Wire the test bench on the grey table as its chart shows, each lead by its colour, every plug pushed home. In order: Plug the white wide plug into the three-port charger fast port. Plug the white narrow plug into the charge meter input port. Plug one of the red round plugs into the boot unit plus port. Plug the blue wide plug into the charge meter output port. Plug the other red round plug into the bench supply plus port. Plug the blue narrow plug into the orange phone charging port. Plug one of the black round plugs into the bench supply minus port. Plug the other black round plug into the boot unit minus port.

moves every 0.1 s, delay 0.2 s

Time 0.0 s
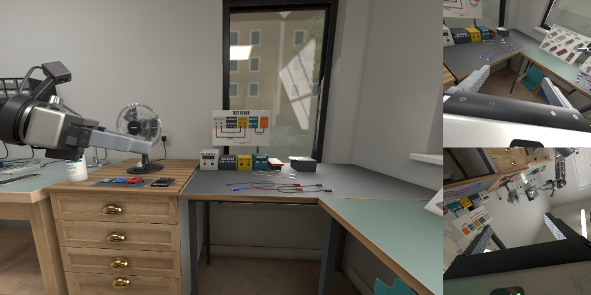C509 R582513277421507561439474425110e616547183 L463511321582529550553498415110e391561286 E543509

hold
R500498500 L500498500
R500494500e500494500 L500494500e500494500
R500488500e500488500 L500488500e500488499
R500483500e500482499 L500483500e500482499
R500478500e500479501 L500478500e500478502
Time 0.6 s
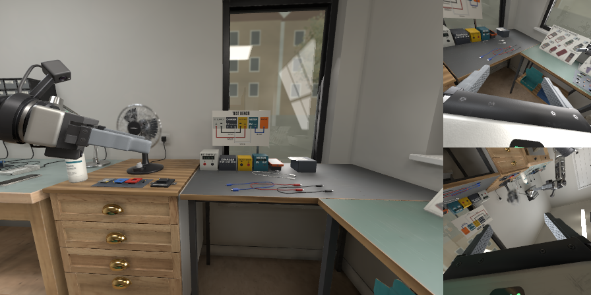C509 R582513277421507561439475425110e616547183 L463510321582529550553498415110e391561286 E543509

R500474500e500478502 L500474500e500475505
R500478500e500480501 L500478500e500478502
R500481500e500481500 L500481500e500481500
R500481500e500481500 L500481500e500481500
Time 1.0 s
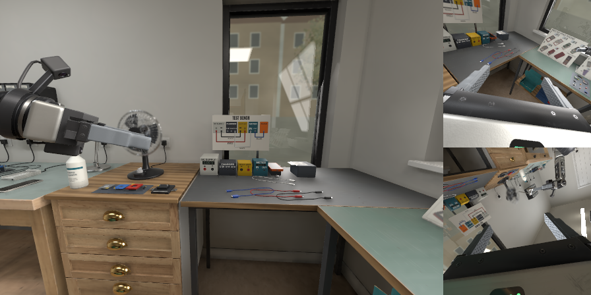C509 R582511277421507561439475425110e616546183 L463509321582529550553498415110e391559287 E543509

R500482500e500482500 L500482500e500483499
R500480500e500480500 L500480500e500480500
R500480500e500479500 L500480500e500480500
R500481500e500481500 L500481500e500481500
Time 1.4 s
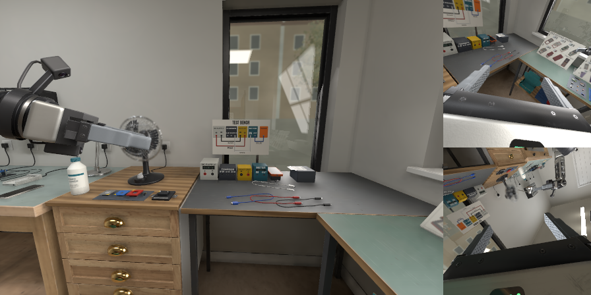C509 R582511277421507561439475425110e616547183 L463509321582529550553498415110e391560287 E543509

R500481500e500481500 L500481500e500481500
R500481500e500481500 L500481500e500481500
R500482500e500482500 L500482500e500482499
R500481500e500481500 L500481500e500481499
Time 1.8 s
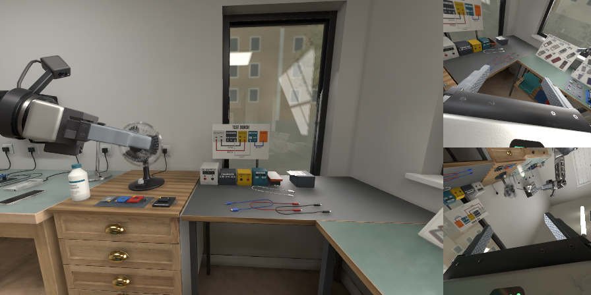C509 R582511277421507561439475425110e616546183 L463508321582529550553498415110e391559288 E543509

R500479500e500479500 L500479500e500480500
R500479500e500478500 L500479500e500479500
R500480500e500479500 L500480500e500480499
R500481500e500479499 L500481500e500481498
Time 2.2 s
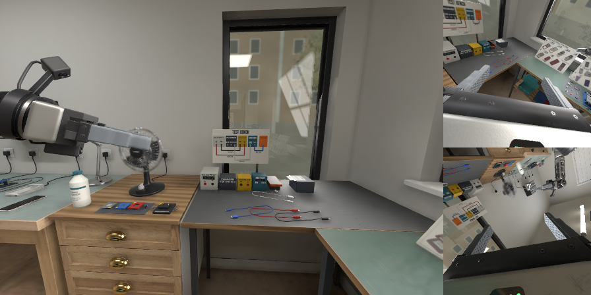C509 R582511277421507561439475425110e616546183 L463509321582529550553498415110e391559288 E543509

R500484500e500480498 L500484500e500483495
R500489500e500486498 L500489500e500489497
L500495500e500495499
hold
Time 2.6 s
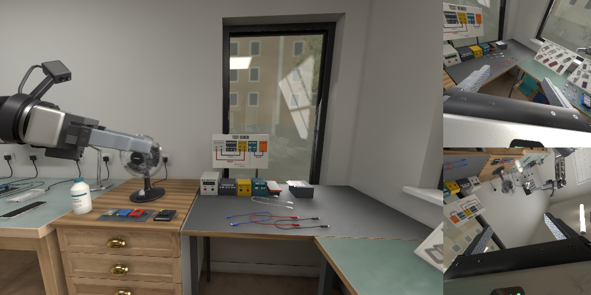C509 R582513277421507561439475425110e616547183 L463511321582529550553499415110e391561286 E543509

hold
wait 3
B501500503
B502500510
B504500519
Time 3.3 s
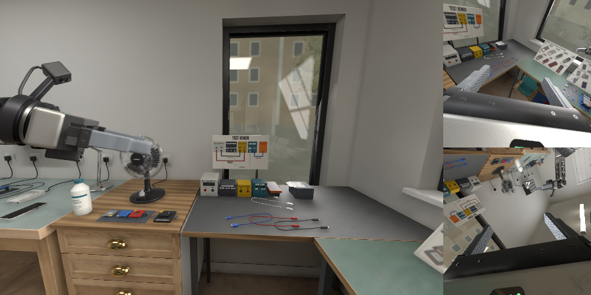C509 R582513277421507561439474425110e617547183 L463511321582529550553498415110e390561286 E543509

B507500527
R500500501 B509500534
L500500500 B510500541
R499500501 B512501548
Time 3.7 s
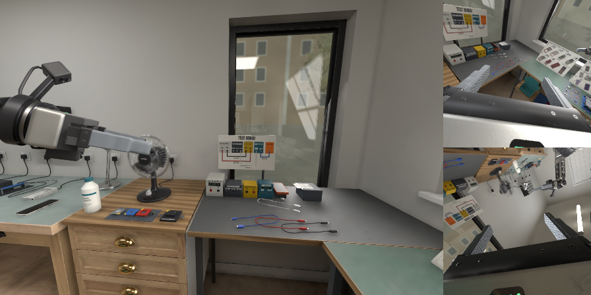C509 R582513277421507561439475425110e617547185 L463511321582529550553498415110e390561285 E543509

B514501554
B515501560
L500500501 B516501566
B517501571
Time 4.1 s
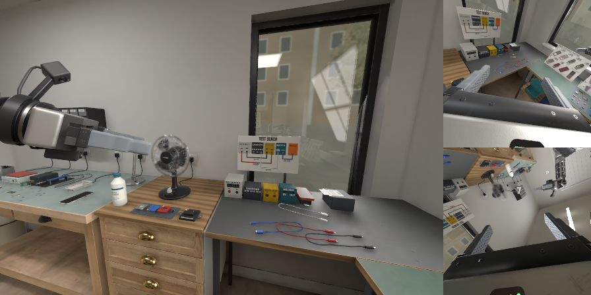C509 R581513278421507561439474425110e618547186 L463511321582529550553498415110e390561284 E543509

B518501575
L500500500 B519501578
B520502581
B521502583
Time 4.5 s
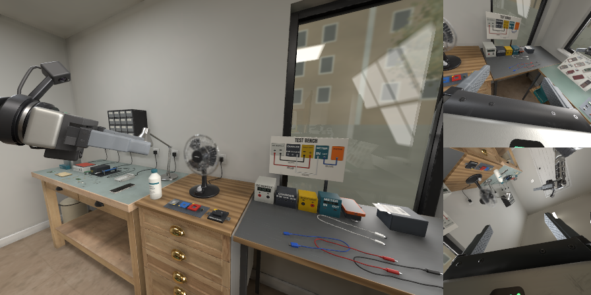C509 R581513278421507561439474425110e618547187 L463511321582529550553498415110e389561284 E543509

B521502584
B521501584
B520501584
B520502583
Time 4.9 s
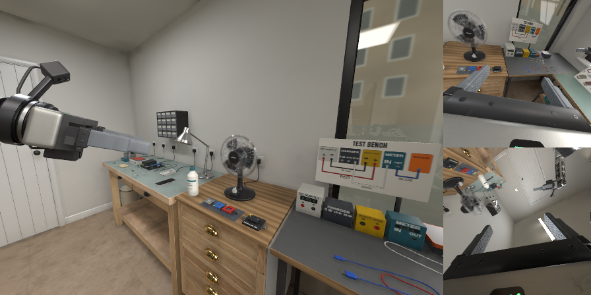C509 R581513278421507561439474425110e618547188 L463511321582529550553498415110e389561284 E543509

B520502581
B520501579
L500500500 B518501575
B517501571
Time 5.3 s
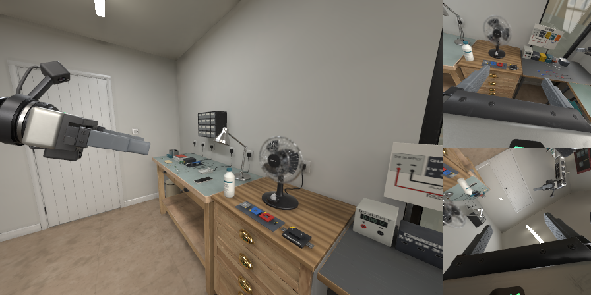C509 R581513278421507561439474425110e618547187 L463511321582529550553498415110e389561284 E543509

B516501566
B515501561
B514501555
L500500500 B512501549
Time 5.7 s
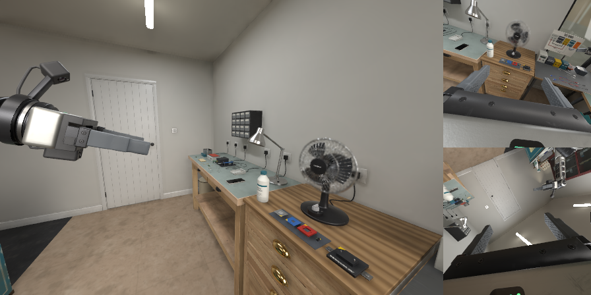C509 R581513278421507561439474425110e616547183 L463511321582529550553498415110e390561286 E543509

B510500543
B509500535
B507500527
L501500500 B505500519
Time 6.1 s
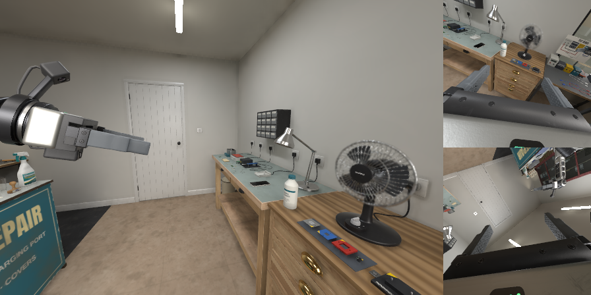C509 R581513278421507561439474425110e617547185 L463511321582529550553498415110e390561285 E543509

R500500499 B503500512
L501500500 B502500503
R501500499 B508500490
B521500476
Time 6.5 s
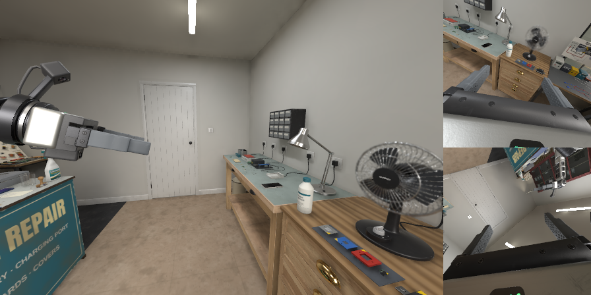C509 R581513278421507561439474425110e616547183 L463511321582529550553498415110e391561286 E543509

B535499461
L504500503 B546498449
R502501500 B554497438
R502500499 B560496431
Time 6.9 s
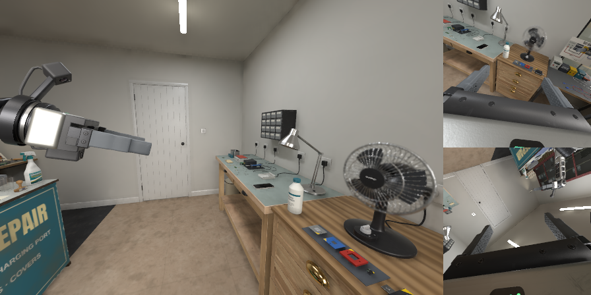C509 R582513277421507561439475425110e618547182 L463511321582529550553498415110e394561291 E543509

B564496428
B564496428
L501500500 B561496430
B555496436
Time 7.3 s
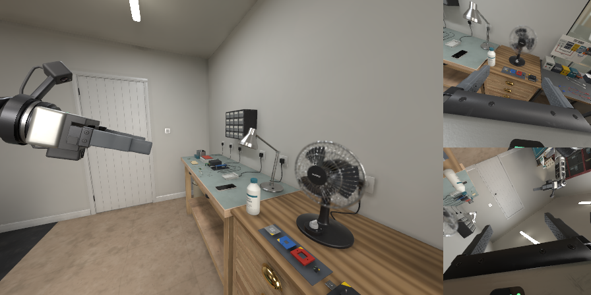C509 R582513277421507561439474425110e618547181 L463510321582529550553498415110e395561292 E543509

B547497446
B536498458
R498499499 B524499472
L497500498 B511500487
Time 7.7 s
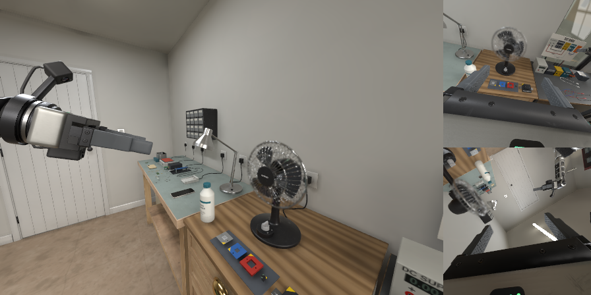C509 R582513277421507561439474425110e617547182 L464511321582529550553498415110e392560289 E543509

R497499499
L497500498
hold
hold
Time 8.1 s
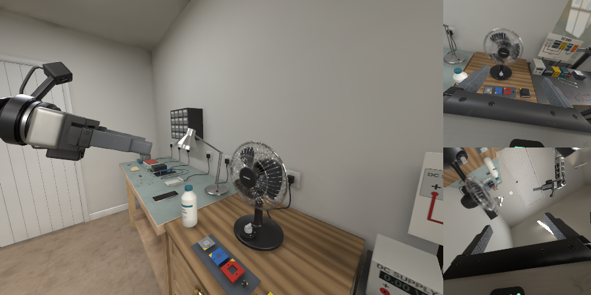C509 R582513277421507561439475425110e617547183 L463511321582529550553498415110e391561286 E543509

hold
hold
hold
E489504
E467513
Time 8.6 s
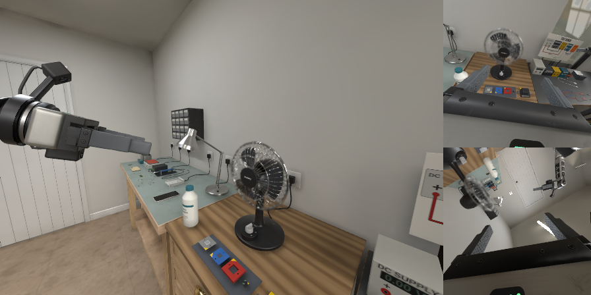C509 R582513277421507561439475425110e616547183 L463511321582529550553498415110e391561286 E543509

E436525
E405538
E377549
E357558
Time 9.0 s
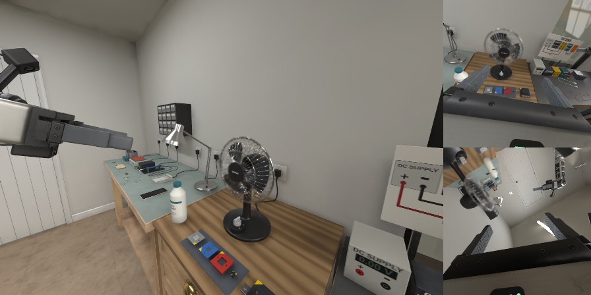C512 R572512290412507548452475416110e622545202 L448509314572529563566498425110e382559268 E533512

E345562
E343563
E351559
E368552
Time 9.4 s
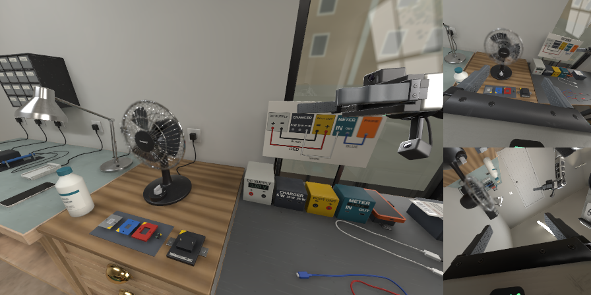C526 R523506320401507489509474404110e614539276 L407503269524529593597498476110e380553193 E499526

E394542
E426529
hold
hold
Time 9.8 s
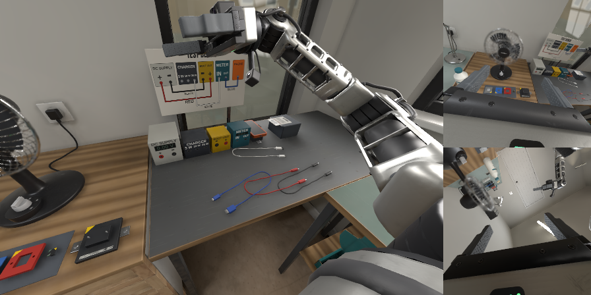C539 R470501320421507438558474423110e570534330 L399498215471529591595498530110e415548136 E467539

hold
hold
hold
hold
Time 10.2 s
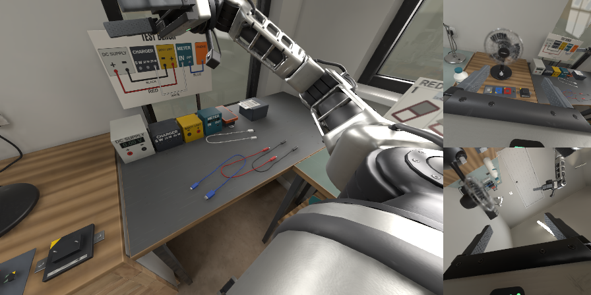C541 R461500317428507431566474429110e560534337 L401497206462529588592498540110e424548129 E461541

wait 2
R499499500499501500500
R498496501496502500500
R497492501493503499500
R495489502490504498500
R493486503487505498500e503496500
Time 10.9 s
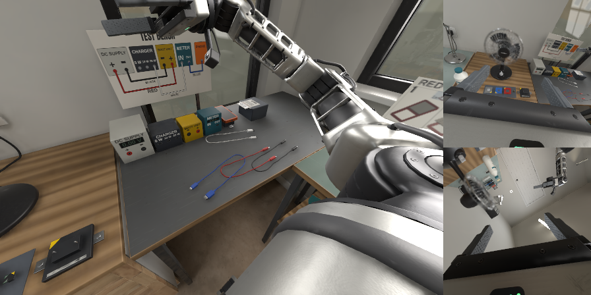C541 R460498317426503433563470429110e560534337 L401497206462529588592498540110e424548129 E461541

R492483505483506498500e505495500
R492480508479507498500e506495499
R491479511476508497500e506495498 Le502500499
R491479514473509497500e506496498
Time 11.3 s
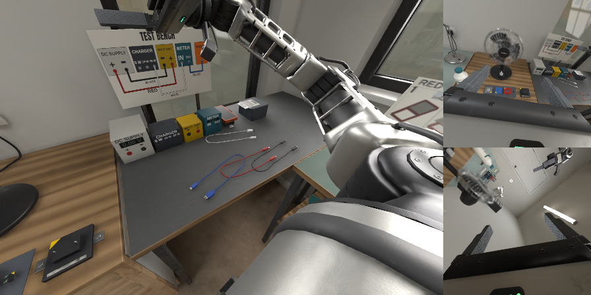C541 R457491319421490440556451433110e562532337 L401498206462529588592498540110e425548129 E461541

R491479519470510497500e508495497
R492480524467511496500
R493483528464511496500
R494487533461511497500
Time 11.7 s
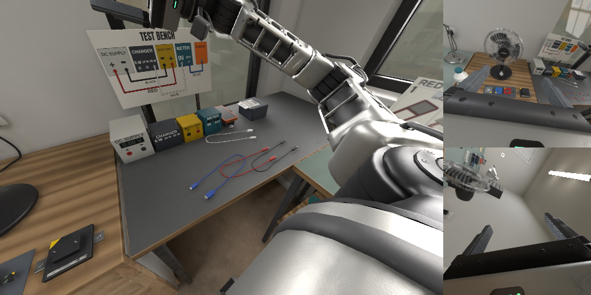C541 R453482327412473460544423454110e565529336 L401497206462529588592498540110e425547129 E461541

R496494538459511497500
R499500542457512498500
R503507545455514498500
R506516547454515499500
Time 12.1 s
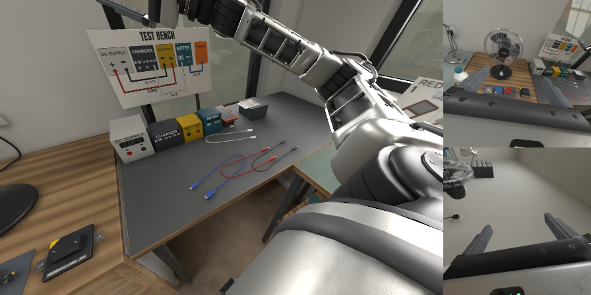C541 R452479343407463496537407501110e568527334 L401497206462529588592498540110e425547129 E461541

R511524547454516500500
R516533546455517501500e510496495
R521540543456519502500e510496495
R526545537457521502500e510496495
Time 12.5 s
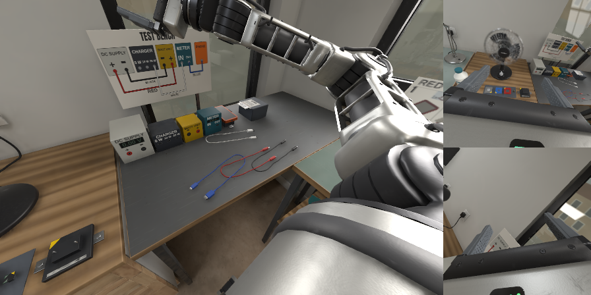C541 R456489363411476539543426552110e573525332 L401497206462529588592498540110e425547129 E461541

R531550532459522502500e509497495
R535553525461523503500e509499495
R539554519464525502500e509497495
R541553511467525501500e508497495
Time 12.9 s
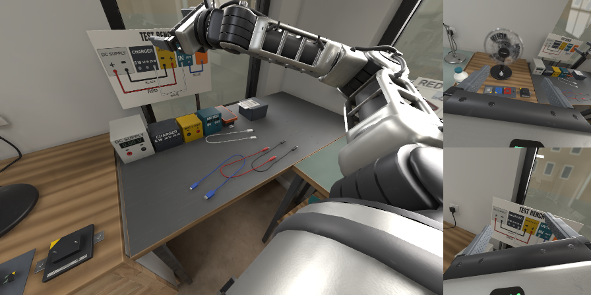C541 R469510376429507570565467569110e577524330 L401497206462529588592498540110e425548129 E461541

R542550505470525501500e506498496
R542547499474525500500e505500497
R542542495477524499500e504500497
R540537491480523498500e505499497
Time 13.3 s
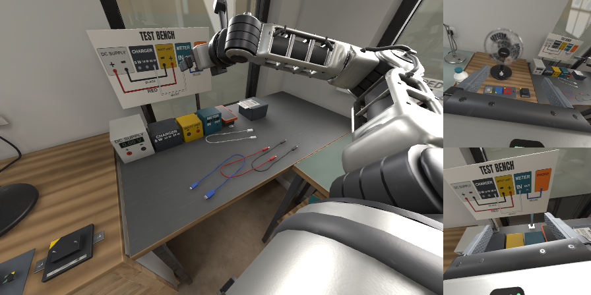C541 R486532379458541581588496548110e580523328 L401498206462529588592498540110e425548129 E461541

R537531489483521498500e504498497
R533526488487518498500e503499497
R529521488489516497500e504500498
R524516489491513497500e501501499
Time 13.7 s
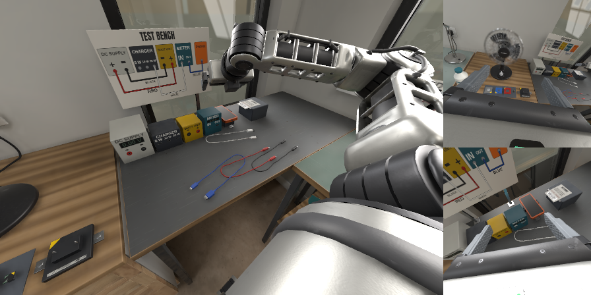C541 R503546374483562577598503519110e583523326 L401497206462529588592498540110e425547129 E461541

R518512491493510498500e501501499
R513508494496507498500e501499499
R508504497498504499500
hold
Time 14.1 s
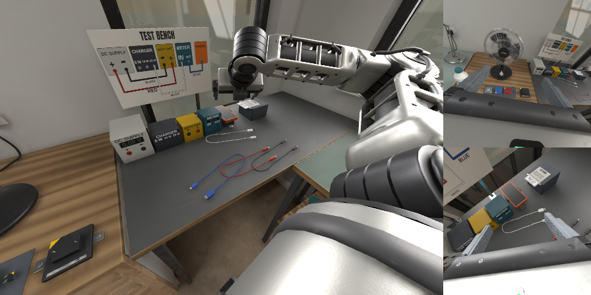C541 R511551371497570571600501503110e584523326 L401497206462529588592498540110e425547129 E461541

hold
hold
R501502501499502500460
R503505503497506500460
R507511509495513500460
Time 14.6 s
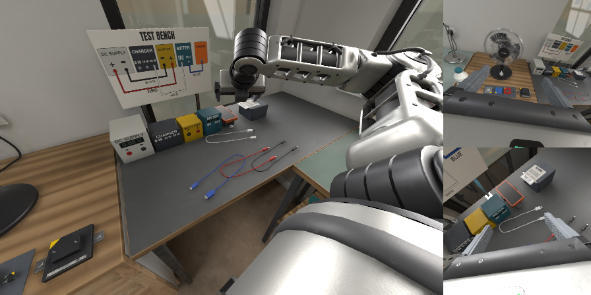C541 R512552370499571571600500502110e584523326 L401497206462529588592498540110e425547129 E461541

R511517515492520500460
R514523519491524501460
R515526521490526503467
R516526521490527504500
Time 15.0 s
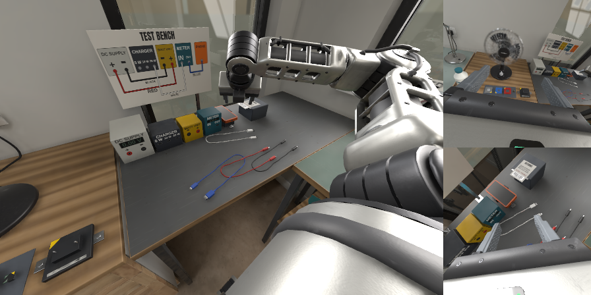C541 R516557375513577563598500479047e578523329 L401497206462529588592498540110e425547129 E461541

R515525521491527505500
R514525520492526506500
R513525520492526506500e484501507
R513526521493526507500
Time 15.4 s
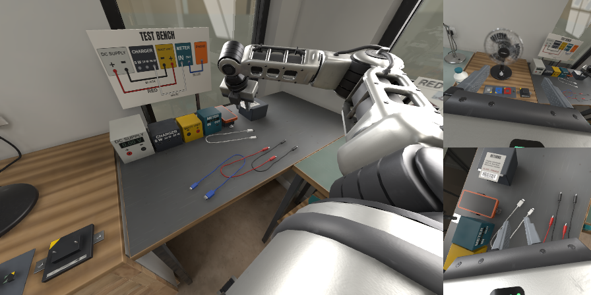C541 R522569384530586542582500443029e571524333 L401497206462529588592498540110e425547129 E461541

R512525521494527508500
R512526520495527509500
R511525520495526509500
R510526517496525509500
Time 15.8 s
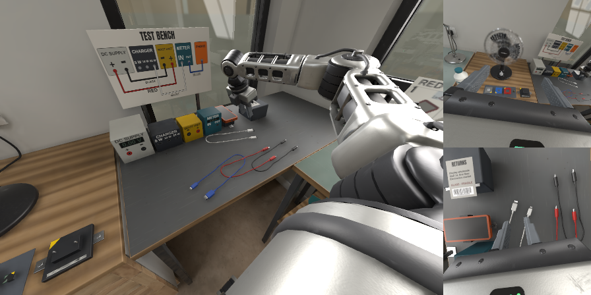C541 R527580393532593519553499415029e564526336 L401497206462529588592498540110e425547129 E461541

R508527512498524509500
R507526507499518507500
R505522503500512505500
R503515501
